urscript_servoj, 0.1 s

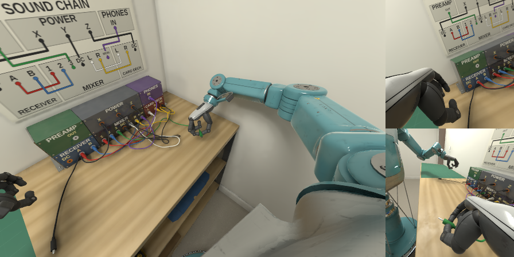R joints 77 54 -79 69 129 -82 -51, 464 -287 71, -50 20 -85, 37 93 0, 1, tips 20 35 106, 19 57 107, 6 46 62. L joints 31 54 -31 130 17 -69 78, 525 242 119, 38 -28 -88, -90 -32 -29, 12, tips 17 -28 107, 17 -66 108, 6 -44 74. Torso joints 273. Base. Head -33 45. Camera 150 -44 510, 59 -39 -71, -55 -84 0
servoj([1.3511, 0.9471, -1.3795, 1.2104, 2.2465, -1.4345, -0.8840]) # right
rq_move(253) # right
set_thumb([0.020, 0.035, 0.106]) # right
set_index([0.019, 0.057, 0.107]) # right
set_middle([0.006, 0.046, 0.062]) # right
servoj([0.5345, 0.9393, -0.5423, 2.2728, 0.2923, -1.2004, 1.3586]) # left
rq_move(224) # left
set_thumb([0.017, -0.028, 0.107]) # left
set_index([0.017, -0.066, 0.108]) # left
set_middle([0.006, -0.044, 0.074]) # left
set_torso([0.273])
set_base([0.000, 0.000, 0.0000])
set_head([-0.5771, 0.7853])

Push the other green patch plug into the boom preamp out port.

servoj([1.3313, 1.0367, -1.3492, 1.3217, 2.2487, -1.2570, -0.6965]) # right
set_thumb([0.020, 0.043, 0.102]) # right
set_index([0.020, 0.048, 0.103]) # right
servoj([0.5349, 0.9392, -0.5423, 2.2735, 0.2920, -1.2015, 1.3585]) # left
set_base([0.000, 0.000, 0.0001])
set_head([-0.5793, 0.7853])
